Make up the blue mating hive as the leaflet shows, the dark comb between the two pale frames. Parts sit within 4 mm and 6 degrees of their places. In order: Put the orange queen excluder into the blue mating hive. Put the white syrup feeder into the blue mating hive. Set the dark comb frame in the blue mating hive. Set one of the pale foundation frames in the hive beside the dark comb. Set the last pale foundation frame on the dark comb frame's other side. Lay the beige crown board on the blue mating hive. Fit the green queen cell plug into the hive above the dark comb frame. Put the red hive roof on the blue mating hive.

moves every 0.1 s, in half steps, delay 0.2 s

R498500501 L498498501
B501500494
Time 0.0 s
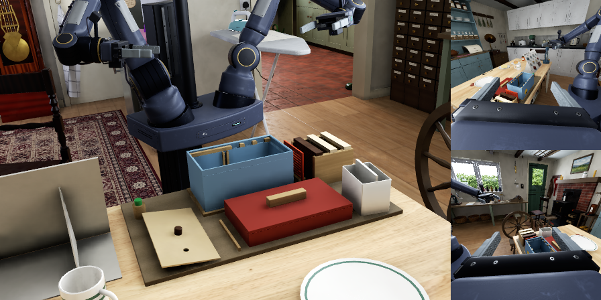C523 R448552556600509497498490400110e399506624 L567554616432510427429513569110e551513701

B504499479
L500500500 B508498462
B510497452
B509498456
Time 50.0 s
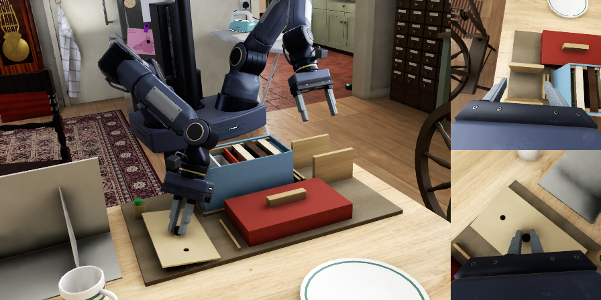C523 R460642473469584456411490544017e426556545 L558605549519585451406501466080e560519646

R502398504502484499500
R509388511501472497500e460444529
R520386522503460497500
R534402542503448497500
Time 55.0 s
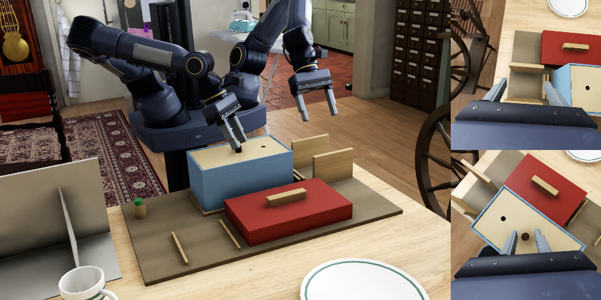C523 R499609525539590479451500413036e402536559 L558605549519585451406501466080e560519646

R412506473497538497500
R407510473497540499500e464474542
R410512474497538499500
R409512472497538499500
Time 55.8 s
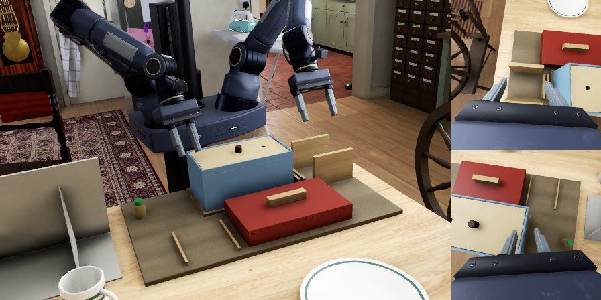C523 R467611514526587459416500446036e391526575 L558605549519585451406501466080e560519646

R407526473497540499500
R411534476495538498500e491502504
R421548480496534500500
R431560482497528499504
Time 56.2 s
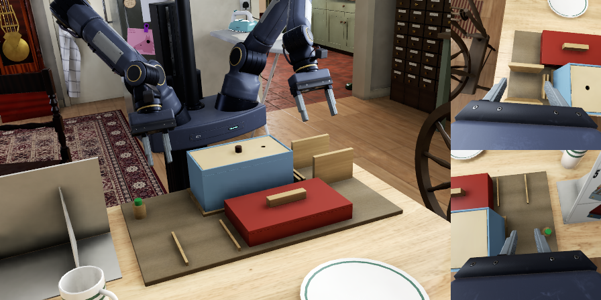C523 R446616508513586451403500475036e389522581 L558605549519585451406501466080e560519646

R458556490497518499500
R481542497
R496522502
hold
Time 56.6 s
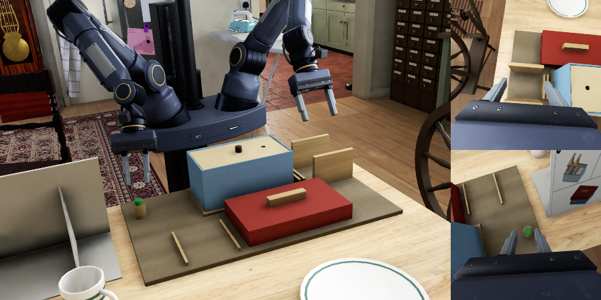C523 R434627505505585448400500491038e388526577 L557605549519585451406501466080e560519646

hold
hold
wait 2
R501512493
R502524484
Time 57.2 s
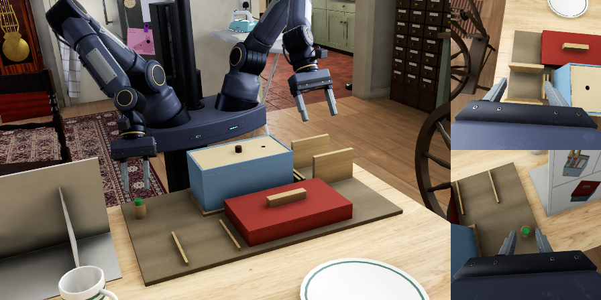C523 R433630505505585447400500492040e387527575 L557605549519585451406501466080e560519646

R500532480
R500526485
R501516493
hold
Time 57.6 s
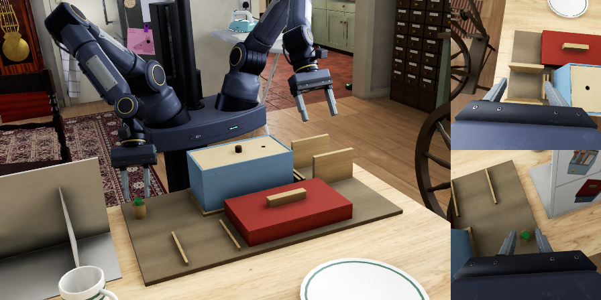C523 R434635501505585448400500492040e387532570 L557605549519585451406501466080e560519646

hold
R499498503500502500472
hold
hold
hold
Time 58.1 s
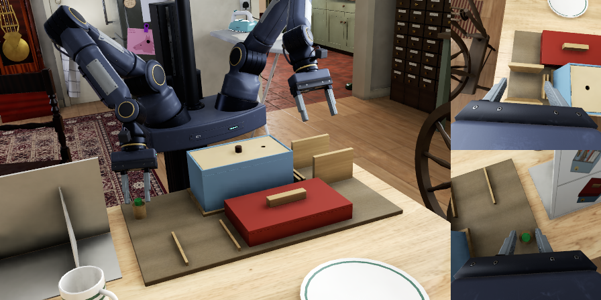C523 R434636501504585447400500492040e387533570 L557605549519585451406501466080e560519646

hold
hold
hold
hold
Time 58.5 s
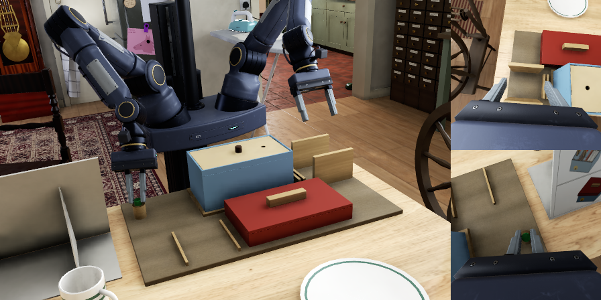C523 R434636501504585447400500492018e387533570 L557605549519585451406501466080e560519646

R501484502
R501464502500500500490
R504432505e502466534
R511410506
R532404514
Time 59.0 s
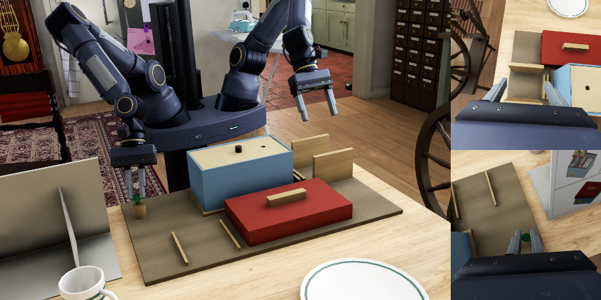C523 R434629501504585447400500492018e388529574 L557605549519585451406501466080e560519646

R555410521
R576428530
R590442535
R598458538
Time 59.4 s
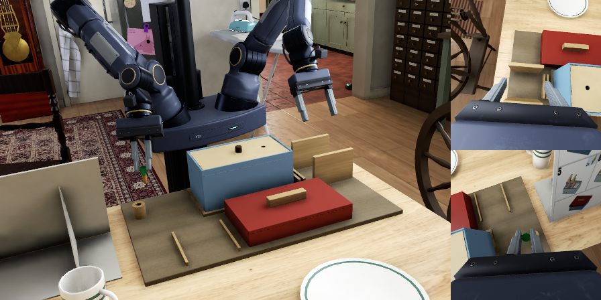C523 R444611504504585447400500492018e392521581 L558605549519585451406501466080e560519646

R602466538
R604474537e540512463
R605480539499498498500e546516456
R605484539e555516456
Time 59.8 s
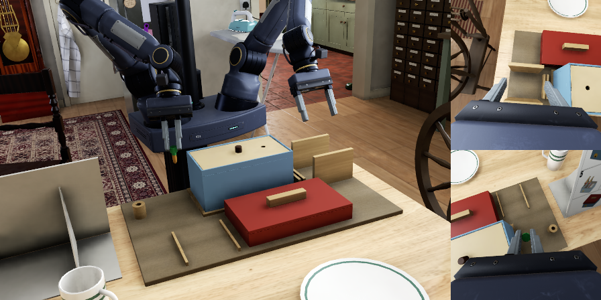C523 R462605511504585448400500492018e397520578 L558605549519585451406501466080e560519646

R605484539e567516458
R605486541e574520459
R603486540
R605486541
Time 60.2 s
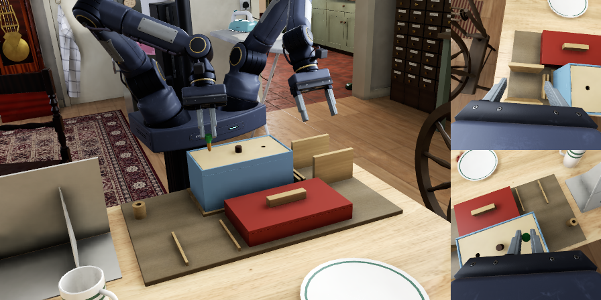C523 R483602518505585447400500492018e408523570 L558605549519585451406501466080e560519646

R605488539
R599496537
R589506533
R561516523
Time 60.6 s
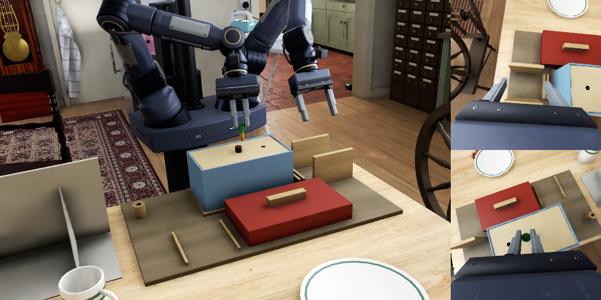C523 R505599526505585448400500492018e425526564 L558605549519585451406501466080e560519646

R532524514
R509516505
R502506504
hold
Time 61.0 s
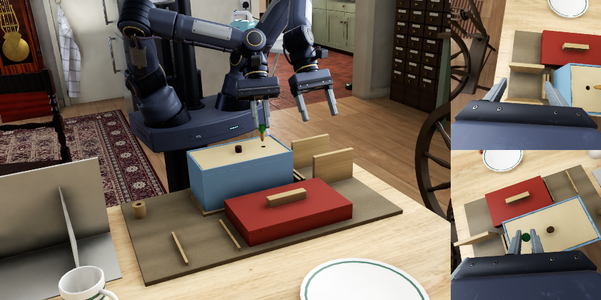C523 R516603530505585447400500492018e438531561 L558605549519585451406501466080e560519646

hold
R497508503
R495520504499500503500
R497530503e508518488
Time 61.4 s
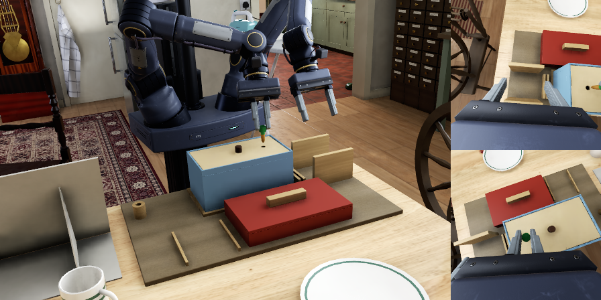C523 R516604531505585447400501491018e438531561 L558605549519585451406501466080e560519646

R499532503500500500500
R498530501
R498528501
R498526501
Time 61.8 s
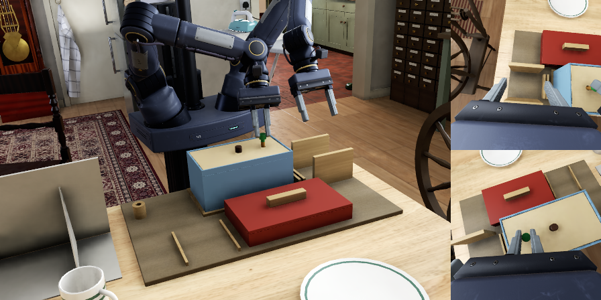C523 R516610531504585447400500491018e440534559 L558605549518585451406501466080e560519646

R498520501
R498512501
hold
hold
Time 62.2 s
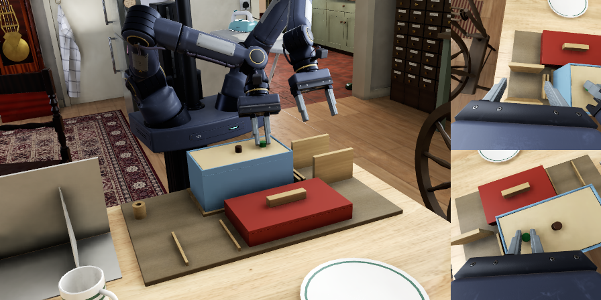C523 R516615531504585447400500491018e441535558 L558605549519585451406501466080e560519646

R498502501500500500518
hold
hold
hold
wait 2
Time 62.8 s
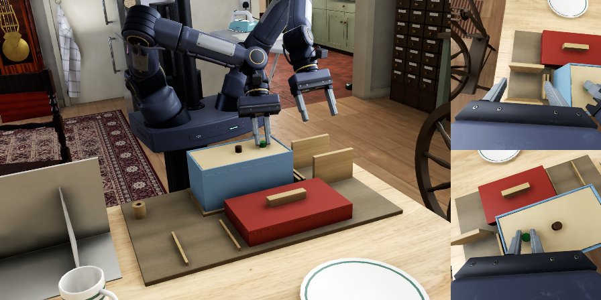C523 R516615531504585447400500491029e441535558 L558605549519585451406501466080e560519646

hold
hold
R499490503
R498476501
R501468488500498500500
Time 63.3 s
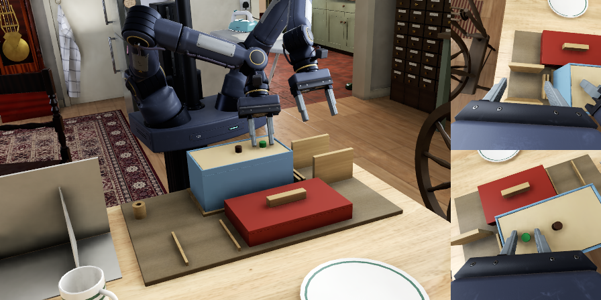C523 R516615531504585447400500491036e441535558 L558605549519585451406501466080e560519646

R508470468503494501500
R514490443504488500500
R518512418504482500500
R521532403504480500500
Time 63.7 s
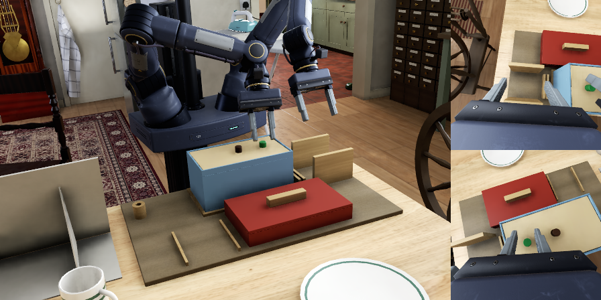C523 R518610524506586449401500487036e439535558 L558605549519585450406501466080e560519646

R525540397505480502500
R525542404504480500500
R521548410504480500500
R516548427502484499540
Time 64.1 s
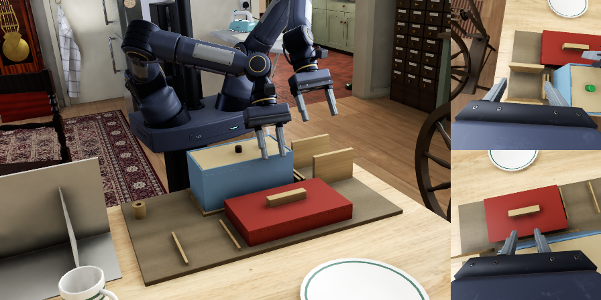C523 R523618504512588454404499474036e442547551 L558605549519585451406501466080e560519646

R510542458502490499540
R506528484500496500540
R501512497500498500540
R500500500499500498540
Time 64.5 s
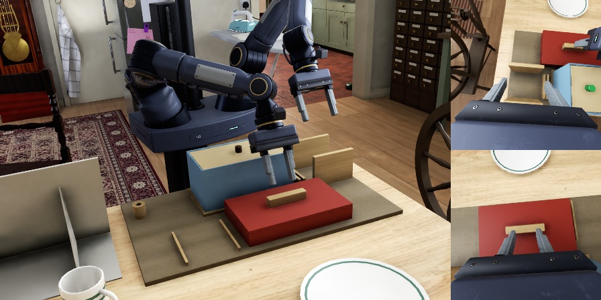C523 R525626494516589457406500466057e445556548 L558605549519585451406501466080e560519646

R498498501499500498539
hold
hold
hold
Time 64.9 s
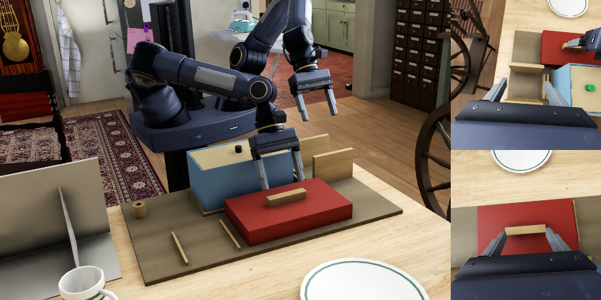C523 R525627493516589456406500466098e444557548 L558605549519585451406501466080e560519646

hold
R503506497
R504516489498500501500
R505526487
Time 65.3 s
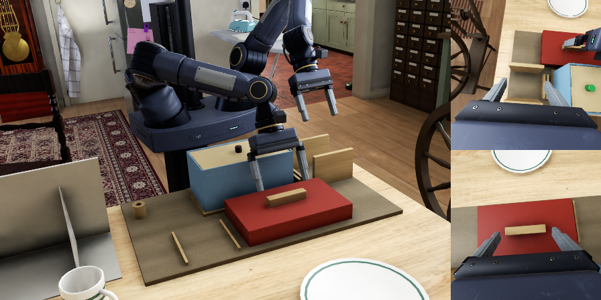C523 R525627493516589456406500466110e444556548 L558605549519585451406501466080e560519646

R506528489
R504526489
R501522493500500500481
R500512496
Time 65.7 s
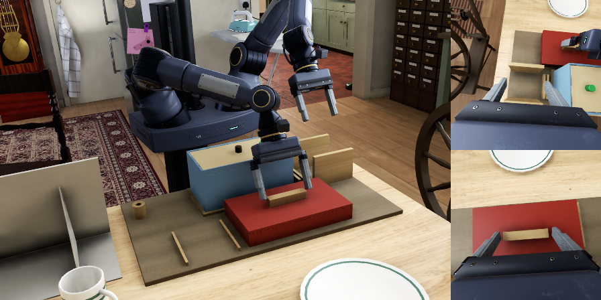C523 R527632490516588456406500466110e447560547 L558605549519585451406501466080e560519646

R500506500
hold
hold
hold
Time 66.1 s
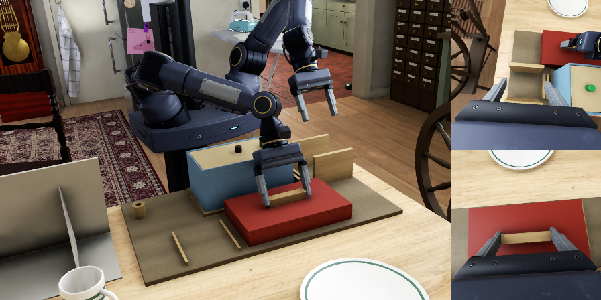C523 R527635489516588456406500466100e448563547 L558605549519585451406501466080e560519646

hold
R499480503
R499458503
R499422503
R497398503
R496378506
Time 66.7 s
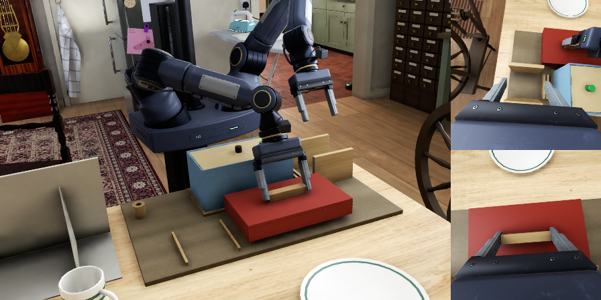C523 R527630490516588456406500466100e448561547 L558605549519585451406501466080e560519646

R490382513
R479388527e474452516
R467398543
R451424561
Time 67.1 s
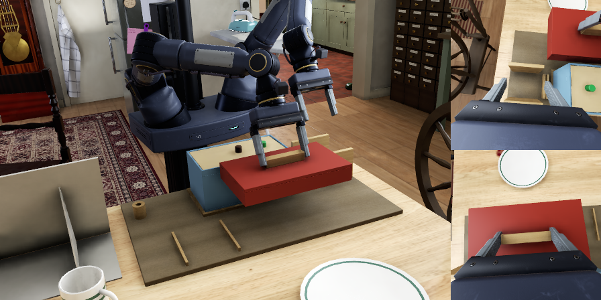C523 R525604492516588456406500466100e444548551 L558605549518585451406501466080e560519647

R439448579
R430476590
R427492593
R429508591
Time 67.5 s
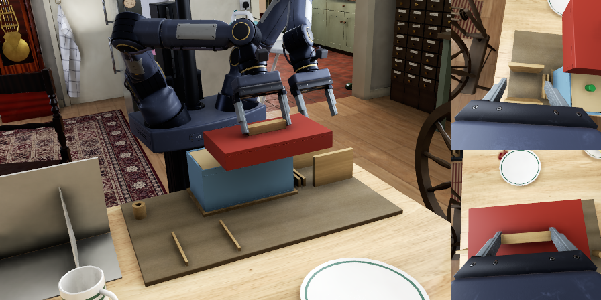C523 R514592507516588455406500466100e429535557 L558605549518585451406501466080e560519647

R434518584
R453528562
R474530535
R490520513
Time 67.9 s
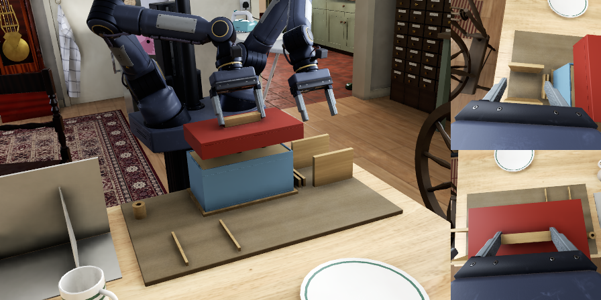C523 R501595523516588455406500466100e416527564 L558605549518585451406501466080e560519646

hold
hold
hold
R499510503499502498500
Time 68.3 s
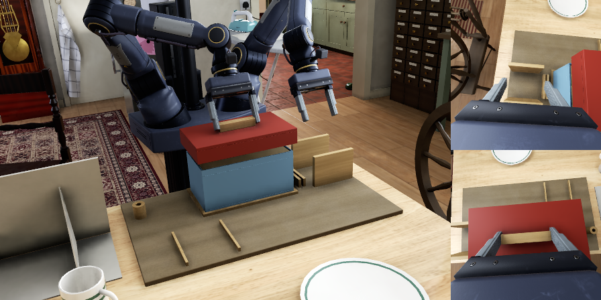C523 R500598525516588456406500466100e416527564 L558605549519585451406501466080e560519646

R500522500e501514487
R500530500499500498500
R501530502
R499528503
R497522503
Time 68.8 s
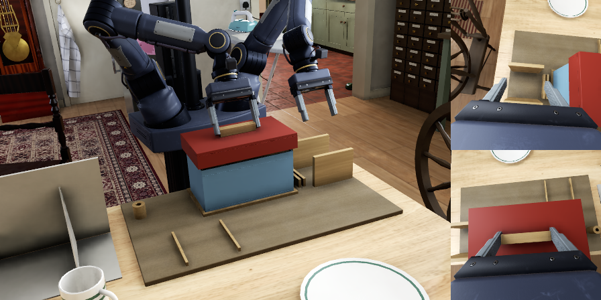C523 R500602525516588456406501466100e416529562 L558605549519585451406501466080e560519646

R499512503
hold
hold
hold
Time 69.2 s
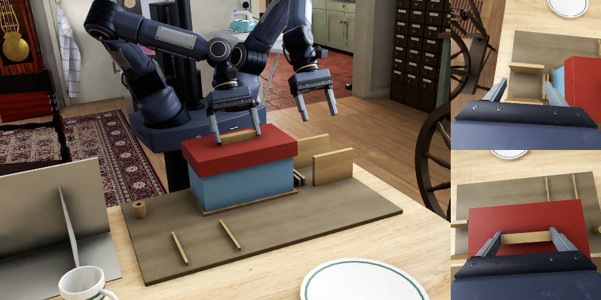C523 R500607525516588455406500466100e417530561 L558605549519585451406501466080e560519646

R499500503501500497510
hold
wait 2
R498492501
R498480501
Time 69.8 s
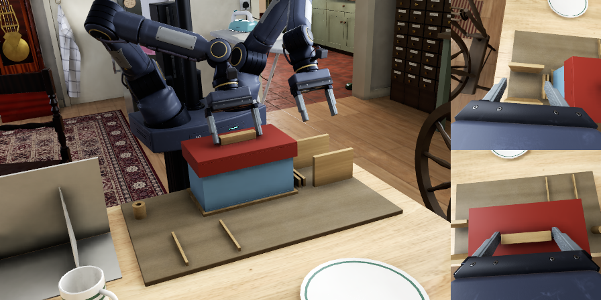C523 R500607525516588456406500466110e417530561 L558605549519585451406501466080e560519646

R496460506
R495440518
R488430538
R478432560
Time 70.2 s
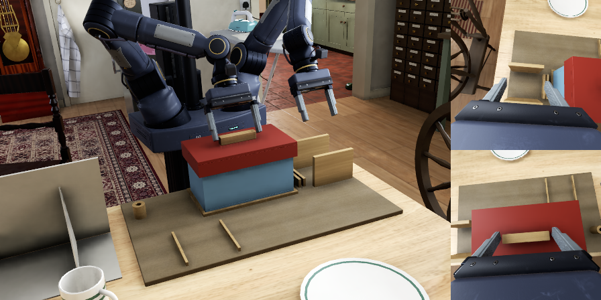C523 R499602525517588456406501466110e415527564 L558605549519585451406501466080e560519646

R471442574
R471448578e471462552
R475456568
R483470547
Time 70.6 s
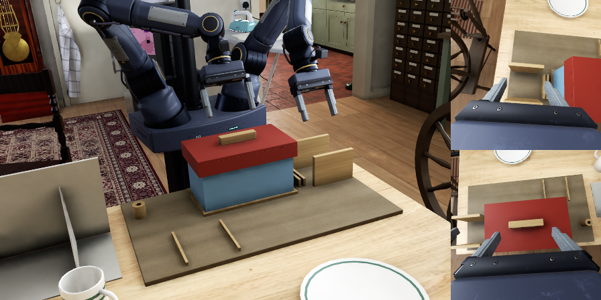C523 R496591535517588456406501466110e410520572 L558605549518585451406501466080e560519646

R490484526
hold
hold
hold
